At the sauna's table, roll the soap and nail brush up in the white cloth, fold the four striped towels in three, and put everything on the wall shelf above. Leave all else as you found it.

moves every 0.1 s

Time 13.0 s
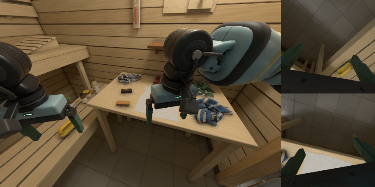C536 R517570300501600500402501480110e593528299 L433574289500600500402500479110e371530246 E488536

hold
R505501500 L496501498
R514503500501500500500 L491502495501500500500
R525506500503500501500 L484504490503500500500
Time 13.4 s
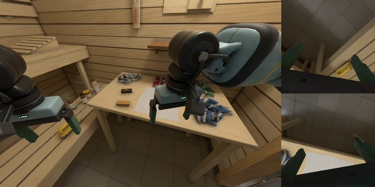C536 R521571300500600501402501480110e596529298 L431574288500600501402500479110e370531244 E488536

R534508500504500501500 L477506487504500501500
R539509500504500500500 L473506485504500501500
R541509501504500500500e539509474 L473506484503500501500
R541509501504500501500 L473506484503500501500
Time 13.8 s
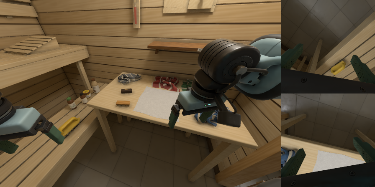C536 R538575300499600507402500480110e612533289 L419577281498600506402500479110e362535232 E488536

R541509501504500501500 L473507485504500501500
R541510500503500500500 L472507485504500501500
R540510500503500500500 L472506484504500501500
R540509500504500500500 L473506484504500501500
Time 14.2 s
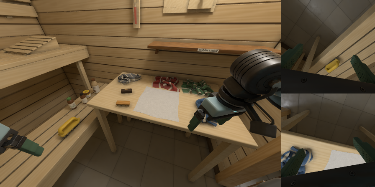C536 R556579300497599512402500479110e628540274 L407580275497599513402500479110e356540216 E488536

R541508500504500500500 L473506485504500501500
R536508501504500500500 L476506487503500501500
R527506501 L482505490502500500500
R516504500501500500500 L489503494501500500500
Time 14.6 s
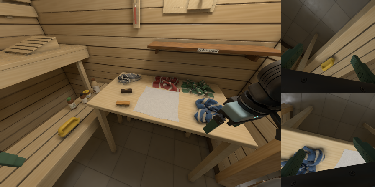C536 R569582300497599517402500479110e637545258 L398582269497599517402501479110e354544201 E488536

hold
L499500500
hold
R500500500
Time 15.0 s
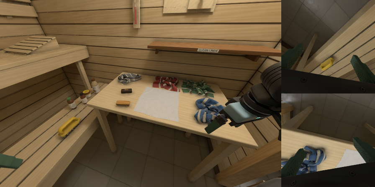C536 R570582300497599517402500479110e638546256 L398582269497598517402500480110e354545200 E488536

E491499
E469497
E436494
E403490
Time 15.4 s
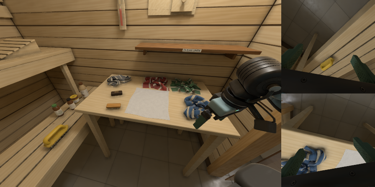C535 R558582311494599516407500464110e632546278 L392583253494598516407500464110e360545178 E479535

E375488
E359486
E355486
E365486
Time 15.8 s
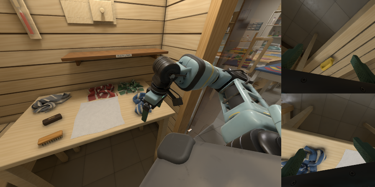C532 R501584331486599510443500418110e581547345 L396584191486598510442500418110e411546110 E445532

E387489
E420492
hold
hold
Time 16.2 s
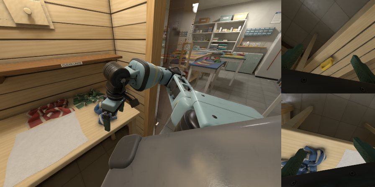C530 R466585327484599505473500404110e537548367 L414585160483598505473500404110e455547089 E426530

hold
hold
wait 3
B502501498
B509503490
